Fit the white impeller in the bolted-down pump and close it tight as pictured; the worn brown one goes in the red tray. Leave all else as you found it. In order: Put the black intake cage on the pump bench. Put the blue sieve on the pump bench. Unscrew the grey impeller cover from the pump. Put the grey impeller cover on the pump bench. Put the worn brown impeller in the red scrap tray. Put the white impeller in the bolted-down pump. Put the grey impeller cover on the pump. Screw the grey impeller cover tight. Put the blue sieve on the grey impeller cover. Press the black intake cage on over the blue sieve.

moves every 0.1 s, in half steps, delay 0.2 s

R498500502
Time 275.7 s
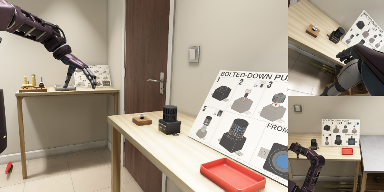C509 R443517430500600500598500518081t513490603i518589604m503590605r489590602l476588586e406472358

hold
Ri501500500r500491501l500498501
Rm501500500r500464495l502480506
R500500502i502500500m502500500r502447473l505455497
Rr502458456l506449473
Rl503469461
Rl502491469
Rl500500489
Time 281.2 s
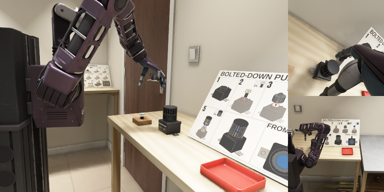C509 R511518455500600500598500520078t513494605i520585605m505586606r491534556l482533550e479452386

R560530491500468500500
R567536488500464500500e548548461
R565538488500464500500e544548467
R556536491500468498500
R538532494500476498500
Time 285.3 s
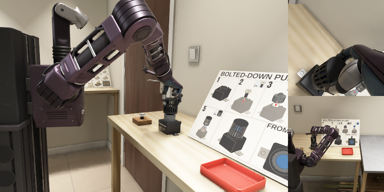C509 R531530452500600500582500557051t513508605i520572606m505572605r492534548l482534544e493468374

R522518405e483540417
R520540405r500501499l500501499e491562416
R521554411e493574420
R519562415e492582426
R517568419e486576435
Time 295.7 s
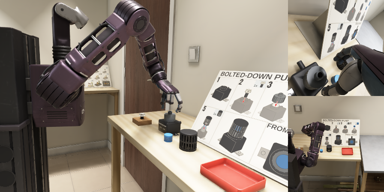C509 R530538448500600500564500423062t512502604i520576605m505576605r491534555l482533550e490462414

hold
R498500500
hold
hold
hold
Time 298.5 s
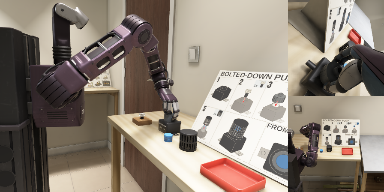C509 R531548451500600500548500412041t512510605i520564606m505565606r491534555l482533550e494469420

R500500500500440500500t503537487i498480495m499481494r500500498l501500498
R500500500500408500500r500500498
R502500502500392500500t500536487r500500498l500500498e507486417
R502500504500388500500t498536487m501484494r500500498l500500498e524512392
R500500504500390500500e531530378
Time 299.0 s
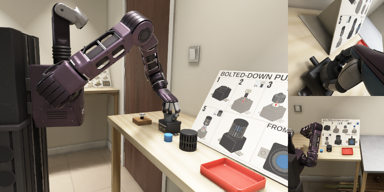C509 R530548451500600500580500440038t517513605i519565605m503563605r492534552l483533547e496467409

R500500502500390500500t500537487r500500498l500500498
R500500502500392500500
R500500502500390500500
R500500502500390502500i498482495r500501498l500501499e503544406
R500500500502396502500
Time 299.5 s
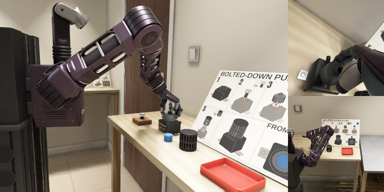C509 R531548452500600499595500531039t512512604i520563605m504564605r492534549l482533544e500474382

R500500502502406500500e509552441
R500500502502412500500e519576451
R502500502500412500500
R502500502500410502500
R502500502500404502500
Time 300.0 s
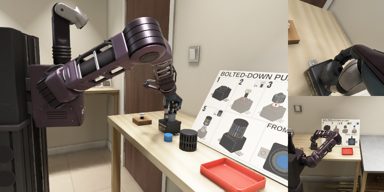C509 R530548452501600499540500592039t511512604i520563605m504564605r492534548l482534543e504490368

R500500502500398502500
R500500502502392502500
R500500502500392502500t502535489i498482496m500484495r500501500l500501500e530530572
R500498504500416504500t500518497i499491499m500492498e520502567
R500498504500458502500t500499500i500499500m500499500r500499500l500499500
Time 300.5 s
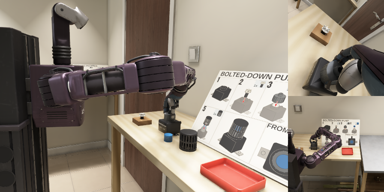C509 R530548451501600500457501590039t512513604i520564605m505564605r492534548l482534543e511505376

Rt499497500i500502500m500502500r500499500l500499500
Rt499496500i500504500m500504500
R498500502498510502500t499491499i499509500m500509500r500500502l500500501
R498500502500522502500t500494500i499509500r500500503l501500503
R496498502500550500500t500498500i499503500m500503500r500499503
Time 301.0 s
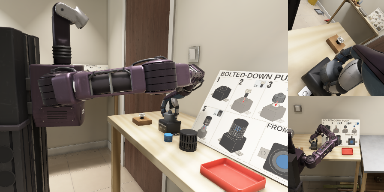C509 R531548451500600500434500575047t513509605i521568605m505568605r492534548l481534543e512504381

R498498502498584498500t500502500i500499500r500500505l501499504e475466443
R498498502500606500500
R498498502502610500500l500500503e463428458
R496498502502600500500i500499500r500500502l500500501
R496496504502586500500l500500501e461394514
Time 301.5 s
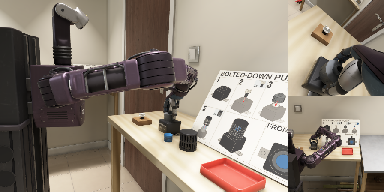C509 R531548451500600499490501599054t512506604i520573606m505573605r492534554l482533548e506495369

R496498504500576500500l500500501
R498498500500574500500e467410546
R498500500500576500500e484456533
R498498500500578500500e505498516
R502498502500582498500e519520517
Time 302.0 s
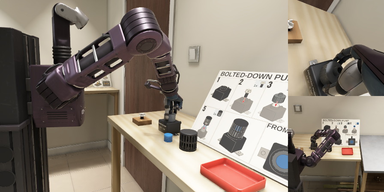C509 R531548452500600500557501582054t512506604i520572606m505573605r492534555l482533550e498474376

R502498502500596498500
R500500502500610500500
R498498504500618500500e498468606
R498498502500620498500
R496500502498618498500e483472621
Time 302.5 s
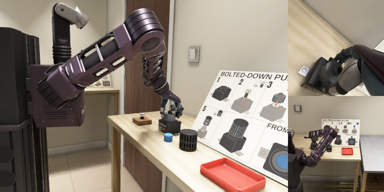C509 R531548451499600500599501515054t512506604i520572606m505573605r492534555l482533550e501473390

R496500500498618500500e469472626
R498498500498620500500e471486616
R496498502500610500500e476500598
R496500504500568500500
R498498504500528500500
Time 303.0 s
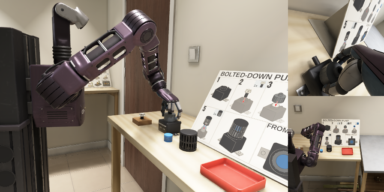C509 R531548451500600500565500424054t512506604i520572606m505573605r492534555l482533550e495469417

hold
hold
Rt500502500m501499500
R498500500t500513500i500489500m501488500
R498500500500492500500
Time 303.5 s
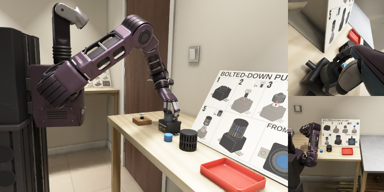C509 R531548451500600500547500412053t512506604i520572606m505573605r492534555l482533550e495469420

R498500500500458500500t500511500i500489500m500488500e504492472
R498500500500420500500t500503500i500498500m500497499
R498500500500396500500t501513498i499494498m499493497r500500498l500500499
R498500502500390502500t501523495i499490497m499490496l500500498e513496407
R498500502500392502500t501526494i499489498m500489497r500500497l501500498e529524384
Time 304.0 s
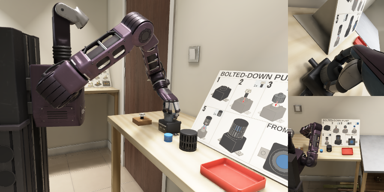C509 R531548451500600500575500434041t513511605i520564606m506565606r492534555l482533550e495466411

R500498500500392500500t501526494i499487498m500487497l501500498
R500498500502392498500m500487496r500500498l501500498
R500498502502392500500t500525494r500500498l500500498
R498500502500392500500r500500498l500500498e504542402
R498500500500392500500e505550414
